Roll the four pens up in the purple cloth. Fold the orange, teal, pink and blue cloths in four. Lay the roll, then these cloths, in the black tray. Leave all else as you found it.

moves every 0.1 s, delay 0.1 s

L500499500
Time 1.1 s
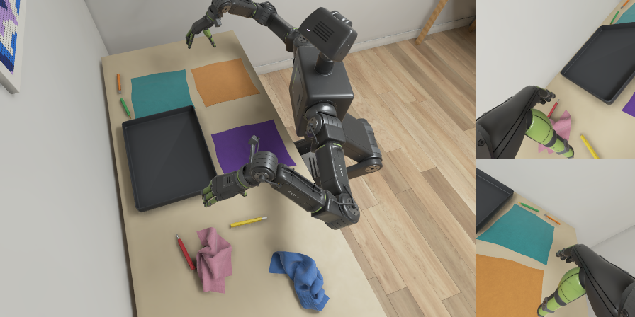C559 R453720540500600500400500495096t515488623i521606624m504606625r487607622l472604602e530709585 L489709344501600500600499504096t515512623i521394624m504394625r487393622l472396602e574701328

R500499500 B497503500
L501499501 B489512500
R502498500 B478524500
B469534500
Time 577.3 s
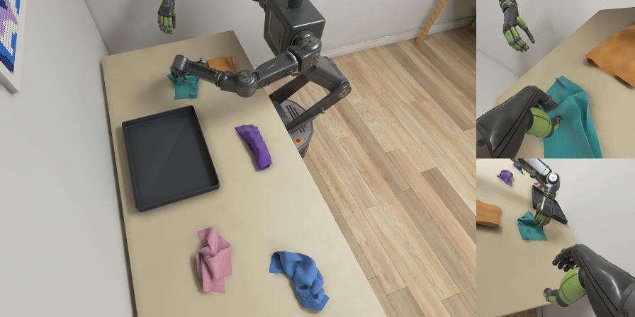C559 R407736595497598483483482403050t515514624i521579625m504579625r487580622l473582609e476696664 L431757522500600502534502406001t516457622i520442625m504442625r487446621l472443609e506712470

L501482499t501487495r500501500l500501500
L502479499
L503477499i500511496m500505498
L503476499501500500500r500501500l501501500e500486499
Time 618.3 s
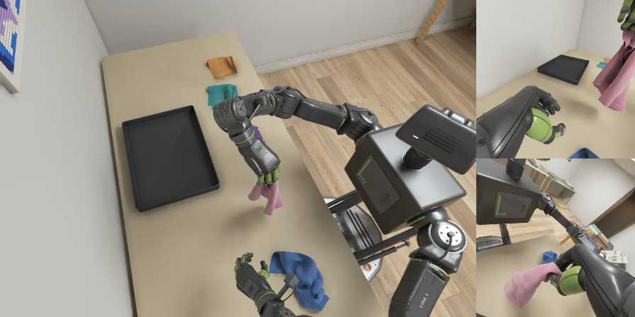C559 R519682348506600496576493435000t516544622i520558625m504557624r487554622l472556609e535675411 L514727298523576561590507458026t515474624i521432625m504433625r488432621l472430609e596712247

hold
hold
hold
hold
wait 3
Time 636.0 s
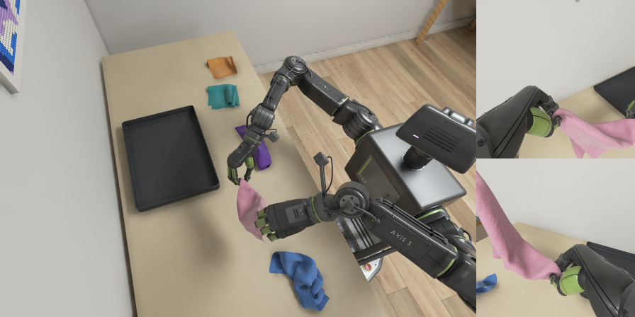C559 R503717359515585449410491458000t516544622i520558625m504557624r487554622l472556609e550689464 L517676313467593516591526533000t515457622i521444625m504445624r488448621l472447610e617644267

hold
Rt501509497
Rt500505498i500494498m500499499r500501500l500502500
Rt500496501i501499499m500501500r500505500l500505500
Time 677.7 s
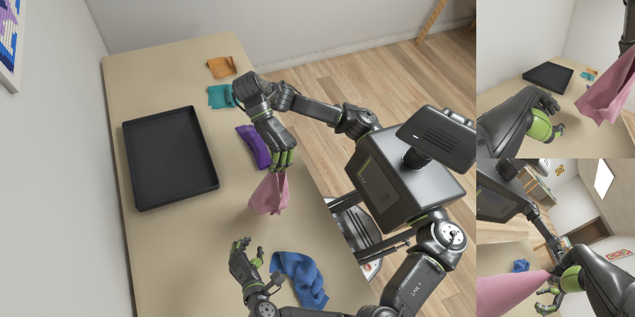C559 R526667346499590457575472441000t512539625i520549625m504550625r487547622l473549610e533682423 L511717307536564567585507447026t515474625i521433625m504433625r488432621l472430610e587703255

hold
hold
hold
hold
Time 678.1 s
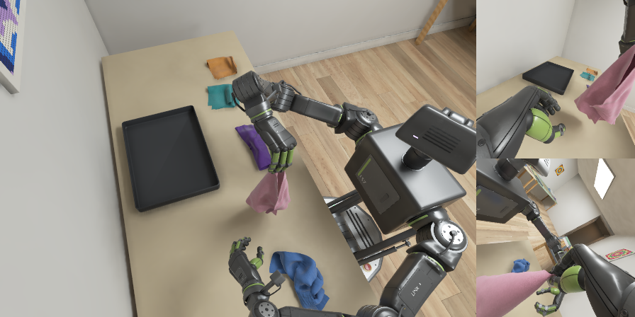C559 R526667346499590457575472440000t512539625i520549625m504550625r487547622l473549610e533682423 L511717307536564567585507447026t515474625i521433625m504433625r488432621l472430610e587703255

hold
hold
hold
hold
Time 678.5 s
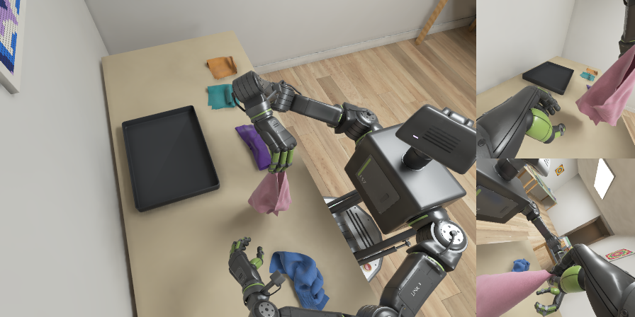C559 R526667346499590457575472440000t512539625i520549625m504550625r487547622l473549610e533682423 L511717307536564567585507447026t515474625i521433625m504433625r488432621l472430610e587703255

hold
hold
L501499500
hold
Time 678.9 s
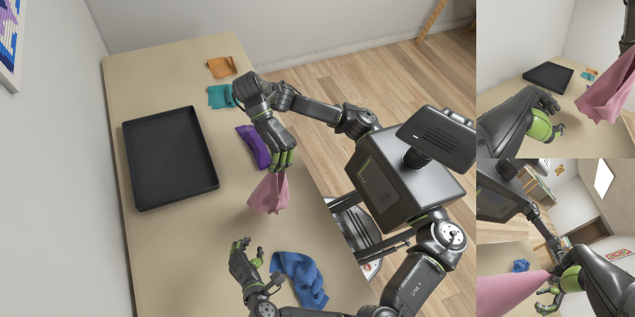C559 R526667346499590457575472440000t512539625i520549625m504550625r487547622l473549610e533682423 L511717307536564567585507447026t515474625i521433625m504433625r488432621l472430610e587703255

hold
hold
hold
hold
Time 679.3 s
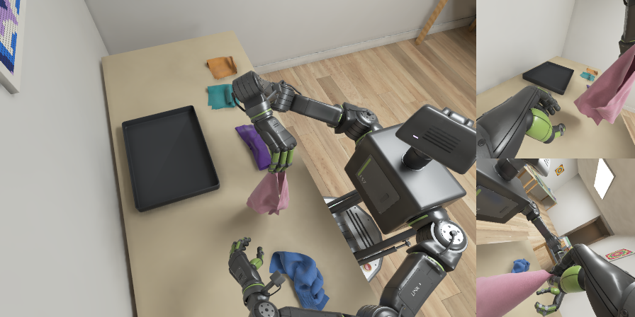C559 R526667346499590457575472440000t512539625i520549625m504550625r487547622l473549610e533682423 L511717307536564567585507447026t515474625i521433625m504433625r488432621l472430610e587703255

hold
hold
hold
hold
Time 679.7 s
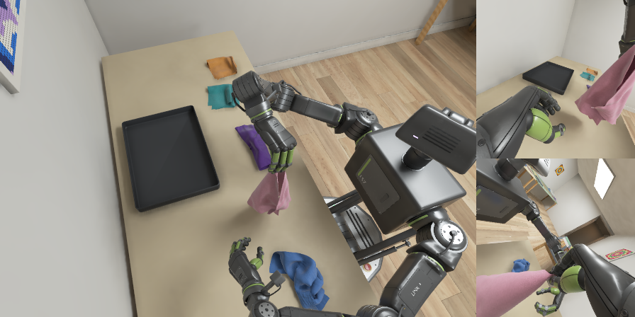C559 R526667346499590457575472440000t512539625i520549625m504550625r487547622l473549610e533682423 L511717307536564567585507447026t515474625i521433625m504433625r488432621l472430610e587703255

hold
hold
hold
hold
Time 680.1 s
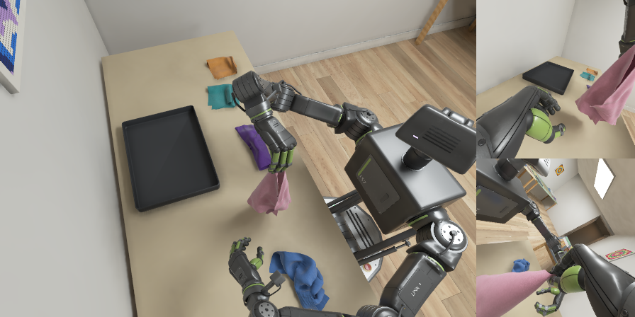C559 R526667346499590457575472440000t512539625i520549625m504550625r487547622l473549610e533682423 L511717307536564567585507447026t515474625i521433625m504433625r488432621l472430610e587703255

hold
hold
hold
hold
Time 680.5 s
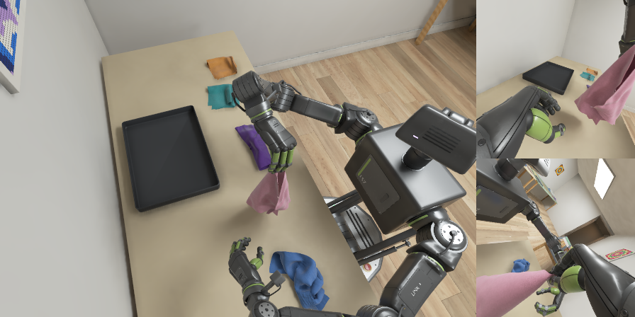C559 R526667346499590457575472440000t512539625i520549625m504550625r487547622l473549610e533682423 L511717307536564567585507447026t515474625i521433625m504433625r488432621l472430610e587703255

hold
hold
hold
hold
